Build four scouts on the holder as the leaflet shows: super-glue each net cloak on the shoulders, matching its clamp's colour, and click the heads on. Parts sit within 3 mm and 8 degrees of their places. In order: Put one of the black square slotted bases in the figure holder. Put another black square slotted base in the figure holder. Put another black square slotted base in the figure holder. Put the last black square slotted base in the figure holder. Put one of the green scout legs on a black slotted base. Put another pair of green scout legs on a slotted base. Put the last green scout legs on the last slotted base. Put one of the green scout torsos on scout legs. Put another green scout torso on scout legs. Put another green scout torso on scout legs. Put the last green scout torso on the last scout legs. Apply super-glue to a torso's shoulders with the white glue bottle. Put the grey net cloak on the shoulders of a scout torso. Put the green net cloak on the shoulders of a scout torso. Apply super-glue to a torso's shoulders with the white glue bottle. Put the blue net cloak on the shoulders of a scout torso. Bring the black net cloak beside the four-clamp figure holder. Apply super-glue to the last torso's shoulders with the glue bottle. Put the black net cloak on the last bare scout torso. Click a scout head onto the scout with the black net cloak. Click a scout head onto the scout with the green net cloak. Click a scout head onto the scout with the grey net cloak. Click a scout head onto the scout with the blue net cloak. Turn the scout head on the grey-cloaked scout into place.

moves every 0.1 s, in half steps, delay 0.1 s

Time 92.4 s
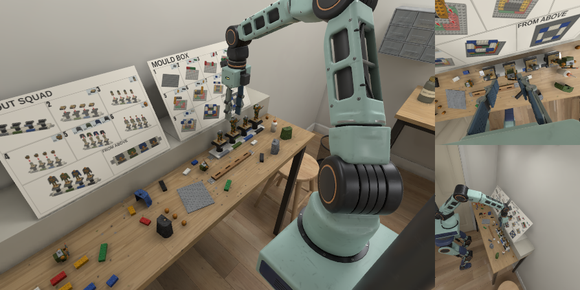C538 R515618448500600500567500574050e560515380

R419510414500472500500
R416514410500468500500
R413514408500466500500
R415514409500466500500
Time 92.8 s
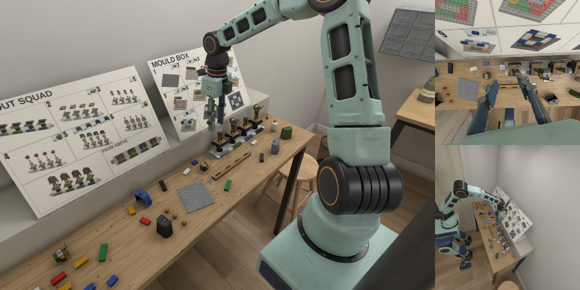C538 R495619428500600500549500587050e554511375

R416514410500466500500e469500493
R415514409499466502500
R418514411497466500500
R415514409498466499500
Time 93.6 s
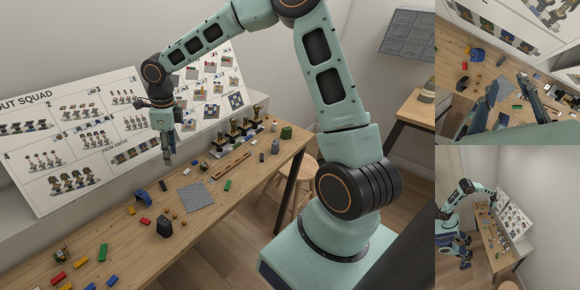C538 R458625389501600500499500600050e535513371

R416514410499468502500e439530497
R415516409499466502500e432534492
R416516410500466500500e430536485
R416514410500466503500e429538480
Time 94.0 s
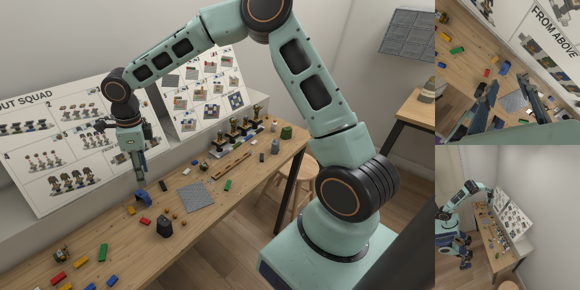C538 R440628370501600500474500597050e521519370

R417514413500466503500e429542475
R415514409499466502500
R415514409499468502500
R416514410500466503500
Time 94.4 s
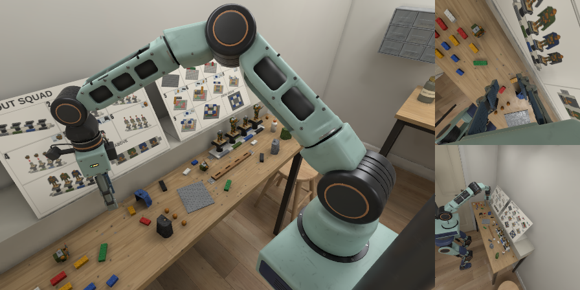C538 R424631353501600500453500588050e504529364

R416516410500466503500
R417518413499470502500
R424520420499476502500
R443524438500484503500
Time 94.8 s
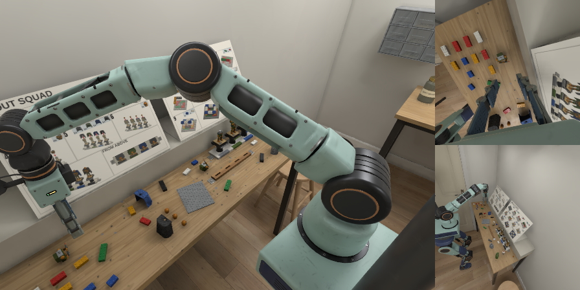C538 R403635331501600500432501573050e488542352

R465528463
R483518486
hold
R500498500
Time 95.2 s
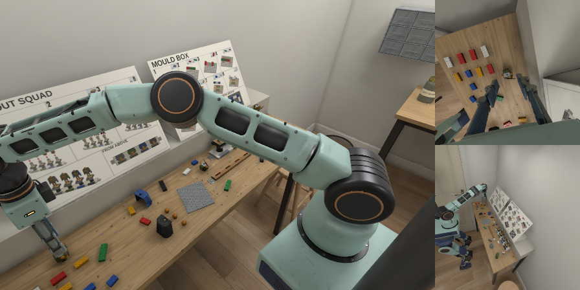C538 R396640324500600500428500569050e480552343

R500498500500500500500
hold
hold
R500514497500498500495
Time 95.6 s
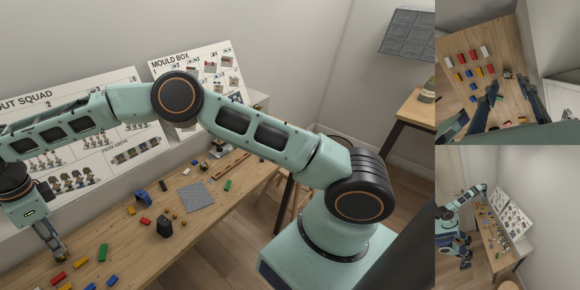C538 R396639324500600500428500570050e480552343

R498530496500496500500
R498544496500496500500e493528507
R498548499e494528508
R500540503
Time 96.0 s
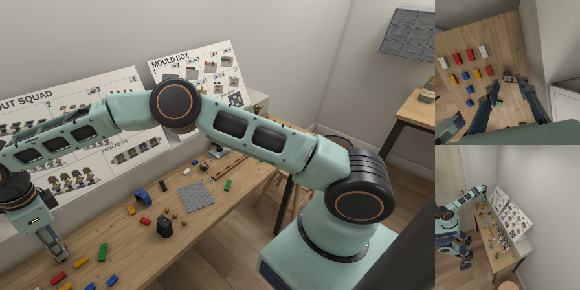C538 R396646323500600500426500568045e479555343

R500528500
R500516500
R500508500
hold
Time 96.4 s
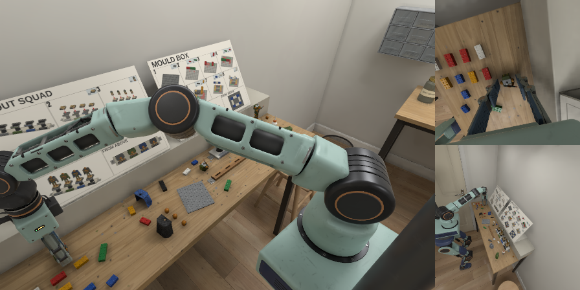C538 R396652324500600500426500568045e478559343

R500500500500500500482
hold
hold
hold
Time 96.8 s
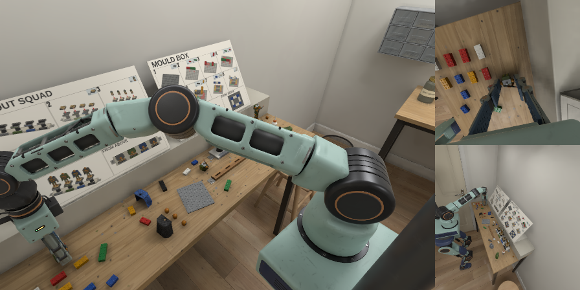C538 R396652324500600500426500568035e478559343

hold
hold
R500492500
R503482502
R514472515500502500500
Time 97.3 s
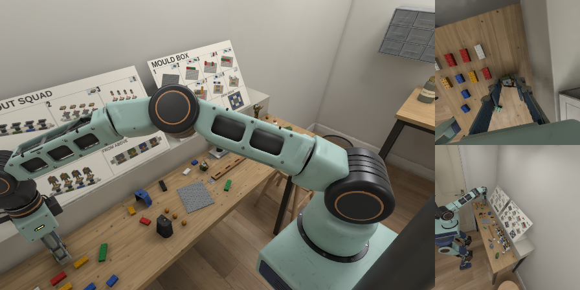C538 R396651324500600500426500568035e478558343

R530468533500508500500
R552468558500518500500
R571470576498528499500
R580472588498534499500
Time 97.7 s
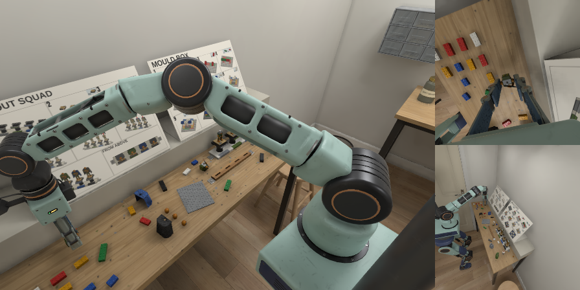C538 R402645331499600501431499573035e484549350

R584474590498538499500e571436562
R584474590500540497500e573442553
R582474589500538497500e571446542
R582476589500538497500e572448533
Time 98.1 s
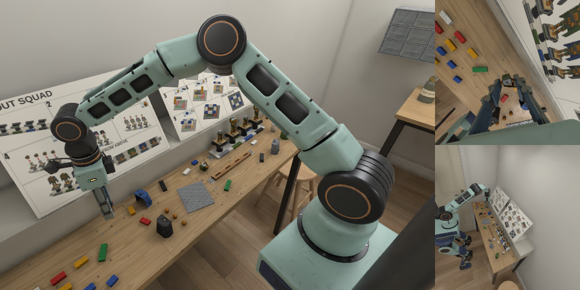C538 R423639352499600500457500590035e500533364

R582476589500538497500e573452529
R580476588500538497500e570458522
R580476588501538498500e569460516
R582476589501538498500
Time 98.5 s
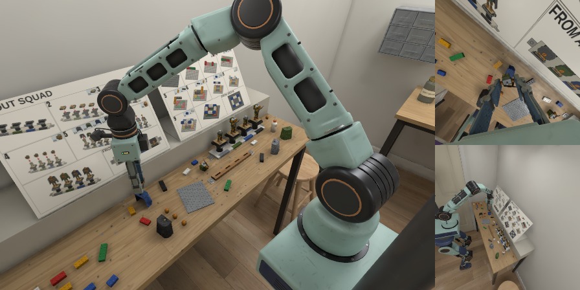C538 R439634369499600500481500598035e516522370

R584474590500538497500
R584476590498538499500
R584476590498538499500
R584476590501538498500
